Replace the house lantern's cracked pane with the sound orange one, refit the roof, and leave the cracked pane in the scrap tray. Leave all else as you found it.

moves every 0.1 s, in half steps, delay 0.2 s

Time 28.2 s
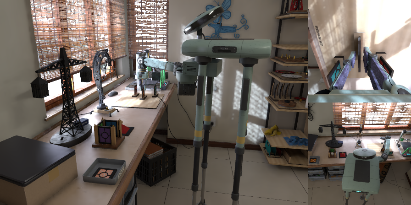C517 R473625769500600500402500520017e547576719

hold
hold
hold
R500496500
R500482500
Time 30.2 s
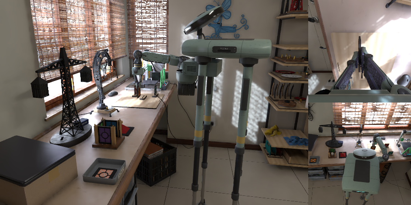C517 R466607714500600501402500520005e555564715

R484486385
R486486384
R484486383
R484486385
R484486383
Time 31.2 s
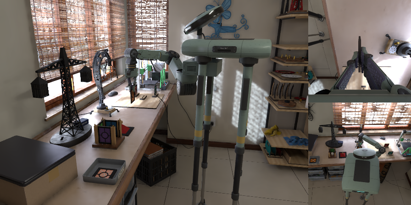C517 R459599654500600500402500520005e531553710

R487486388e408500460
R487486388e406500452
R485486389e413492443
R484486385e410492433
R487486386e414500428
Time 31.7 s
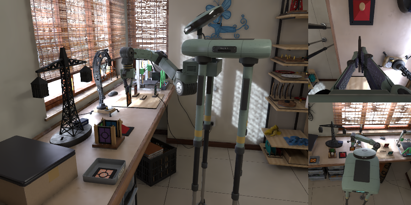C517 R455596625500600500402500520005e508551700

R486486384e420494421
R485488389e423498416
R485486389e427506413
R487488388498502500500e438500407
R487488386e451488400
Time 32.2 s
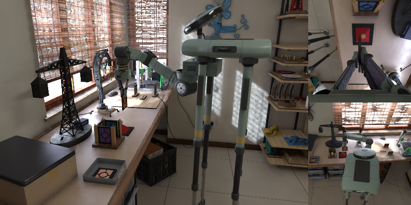C517 R452592596501600500402501520005e486550680

R487490386e460484398
R485494387e466488397
R485498387e468498394
R486500393e464522397
R490504410e470530412
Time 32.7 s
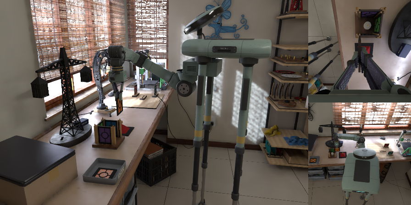C517 R448590566501600500402501521005e473548654

R490510433
R493516465
R497520484
R499516496
R500506498
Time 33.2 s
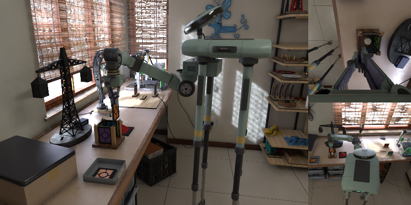C517 R446592548501600500402501521005e467552634

hold
hold
R498508502
R498514502
R498518502
R500518500
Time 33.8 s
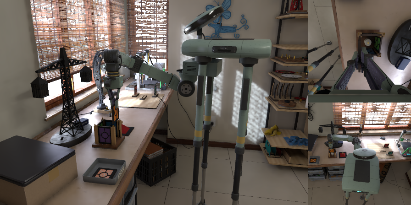C517 R446594548500600499402500521005e466553634

R500516500
R500518500
R500530500
R500542500
R500552500
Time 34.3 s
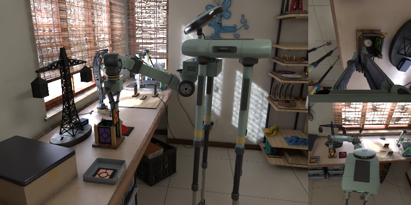C517 R446599548500600500402500521005e466555635

R500554500
R500556500
R500556500
R500552502
R500544500
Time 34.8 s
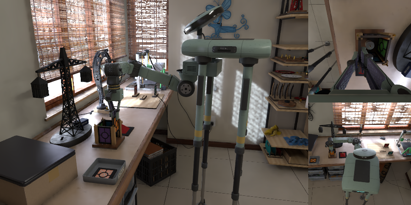C517 R446611548500600500402501521005e464561636

R500532500
R500522500
R500512500
hold
hold
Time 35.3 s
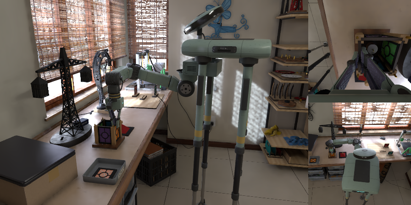C517 R446622548500600499402500521005e462565637

R500500500
hold
hold
hold
R500500500500500500516
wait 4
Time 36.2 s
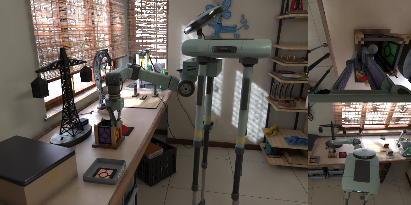C517 R446622548500600500402500521012e462565637

hold
R500492500
R500470500
R500448510
R501434535
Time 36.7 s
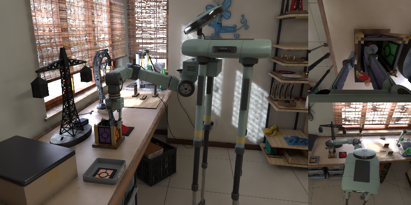C517 R446621548500600500402500521022e462565637

R499440566500500500533
R501464592
R500494606
R499514613502500500500
R500530608
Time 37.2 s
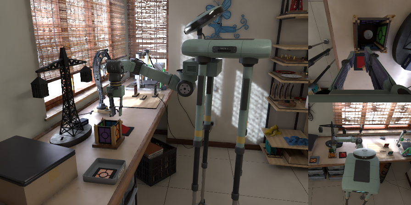C517 R446608563500600499402500521029e466559648

R501548596
R501556582
R500548561
R501534543
R500516520
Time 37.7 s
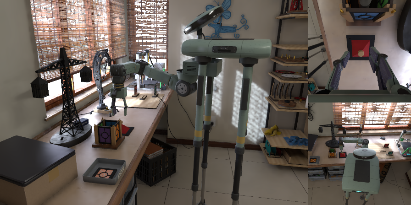C517 R446618587500600500402500521055e473564672

hold
hold
R500516500500500500487
R500532500
R500542500
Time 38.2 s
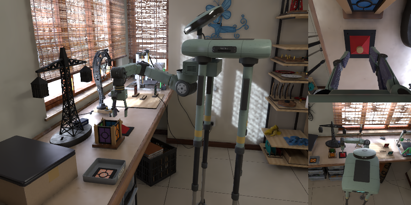C517 R446621591500600500402500521055e475567677

R500540500
R500538500
R500534500
R500520500
hold
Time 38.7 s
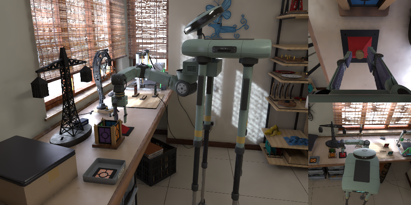C517 R446632591500600500402500521042e475571677

hold
hold
R500500500500500500471
hold
hold
hold
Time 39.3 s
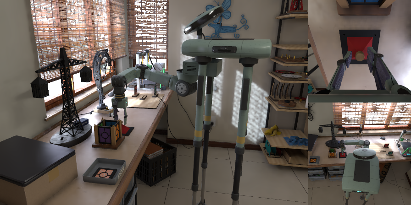C517 R446633591500600500402500521040e474572677

hold
hold
hold
hold
hold
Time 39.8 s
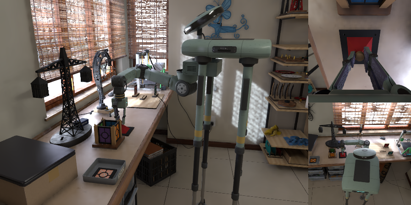C517 R446633591500600500402500521022e474572677

hold
R500486500
R500464498
R496434493
R495410487
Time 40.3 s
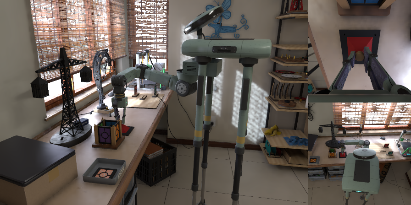C517 R446632591500600500402500521022e474572677

R496396480e496458472
R495392477
R491394467
R486406452
R481430430
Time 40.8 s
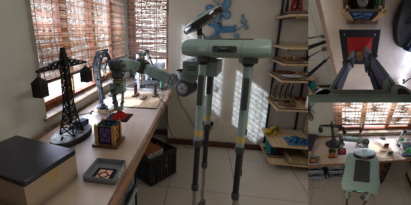C517 R445607587500600500402500521022e474562672

R475464409
R473492397
R469502392
R474504403
R477504419
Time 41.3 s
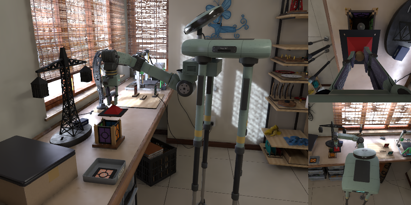C517 R439595566501600500402501521022e469554652

R484510444
R490518471
R496520489
hold
hold
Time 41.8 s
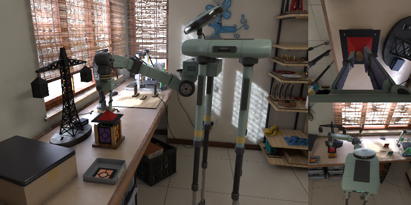C517 R435598551500600500402500521022e465555634

hold
R500502500
R500506500
R498508500
R498510502
R500510502
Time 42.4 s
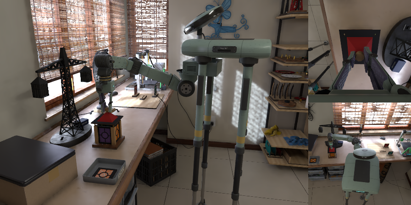C517 R435600550500600500402500521022e465556634

R500510500
R500510500
R500512500
R500510500
R500506500
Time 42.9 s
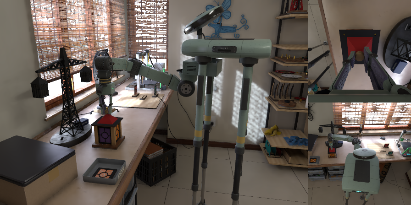C517 R435603551500600500402500521022e465557634

hold
hold
R500500500
hold
hold
hold
R500500500500500500520
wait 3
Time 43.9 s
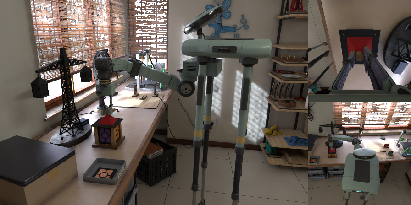C517 R435603551500600500402500521024e464558635

hold
hold
R500494500500500500540
R500476500500500500540
R502458500500500500540
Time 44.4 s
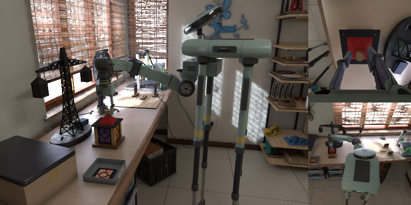C517 R435603551500600500402500521042e464558635

R508444498500500500540
R512436498500500500540
R516436497500500500540
R520442496500500500540
R522444496500500500540
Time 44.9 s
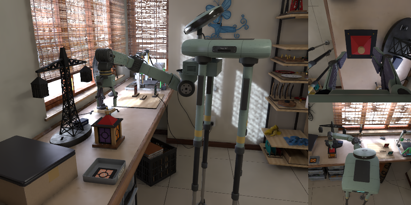C517 R436591550500600500402500521075e466553633

R522448496500500500532
R520454496
R514468497
R508484498
R502496500
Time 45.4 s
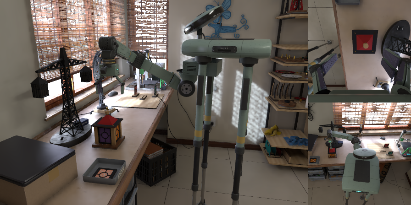C517 R442577549500600499402500521118e470546630

hold
hold
hold
hold
hold
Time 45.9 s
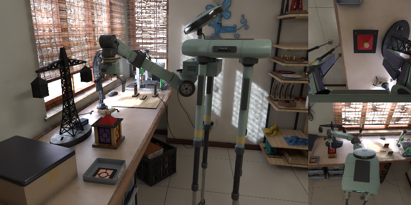C517 R442576549500600500402500521120e470545630

hold
hold
hold
hold
hold
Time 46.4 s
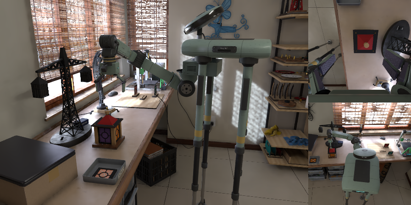C517 R442576549500600500402500521120e470545630

done
